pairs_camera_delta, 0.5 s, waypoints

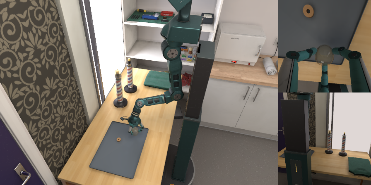R -32 289 1519, 2 77 64, 60 -52 61, 50, tips 0 -34 152, 28 16 152, -29 17 152. Base. Camera 1271, -1 -77 -64

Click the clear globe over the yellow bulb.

position x=-16 y=-183 z=+77 rotation rx=+0.3 ry=+17.5 rz=+13.8 grip=-15 thumb thumb_x=+0 thumb_y=+13 thumb_z=-4 index index_x=-18 index_y=-10 index_z=-7 middle middle_x=+18 middle_y=-10 middle_z=-7 | base forward=+0 left=+0 turn_left=+0.0
